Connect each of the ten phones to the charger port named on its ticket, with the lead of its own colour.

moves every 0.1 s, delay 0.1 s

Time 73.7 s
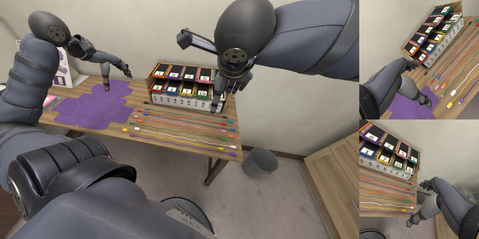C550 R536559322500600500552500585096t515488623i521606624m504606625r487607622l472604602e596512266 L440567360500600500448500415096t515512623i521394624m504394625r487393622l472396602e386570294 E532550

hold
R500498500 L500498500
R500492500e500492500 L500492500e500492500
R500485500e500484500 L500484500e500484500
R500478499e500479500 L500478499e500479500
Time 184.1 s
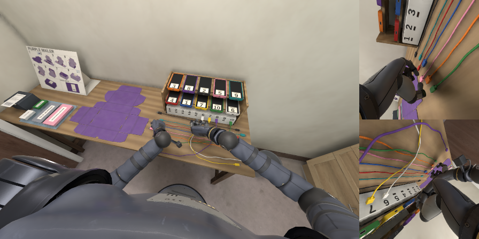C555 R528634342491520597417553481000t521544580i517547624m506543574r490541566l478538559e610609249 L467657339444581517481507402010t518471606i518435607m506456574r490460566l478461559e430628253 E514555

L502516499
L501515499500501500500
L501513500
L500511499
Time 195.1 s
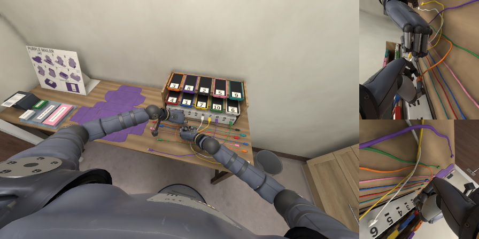C555 R514648342491520598418553481000t521544580i517547624m506543574r490541566l478538559e595619248 L505652356516584552402505521004t518466606i518439608m506455564r490458557l478459552e407597298 E514555

R490509510 L504505516
R495505505 L502502509t500497499
R499502501 Ll500500501
hold
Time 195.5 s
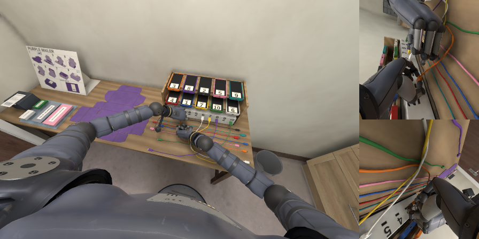C555 R510653347491520598418553481000t521544580i517547624m506543574r490541566l478538559e590620251 L507654362516584552402505521004t518466606i519439608m506455565r490458557l479459552e412598301 E514555

hold
R499499503 L500501501501501503500
R499499506 L501501503501502506500
R499499510 L502500505501501505500
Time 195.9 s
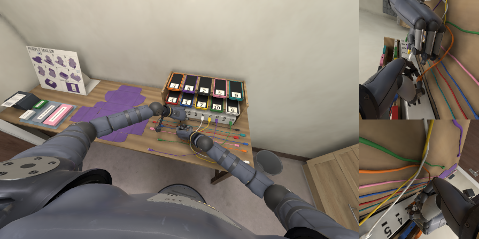C555 R510653347491520598418553481000t521544580i517547624m506543574r490541566l478538559e590620252 L507654363515584553402504521004t518466606i519439608m506455565r490458557l478459553e412598302 E514555

R499501511 L501499506
R498501512 L501499505
R497501512 L501499505
R498500511 L501500504
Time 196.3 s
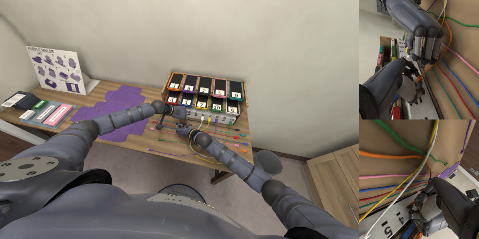C555 R509653352491520598418553481000t521544580i517547624m506543574r490541566l478538559e588618256 L507654365511584553402499522004t518466606i519439608m506455565r490458557l478459553e414597303 E514555

R499500510 L501500503
R499500509 L501500502
R499500508
R499499507 L500500502
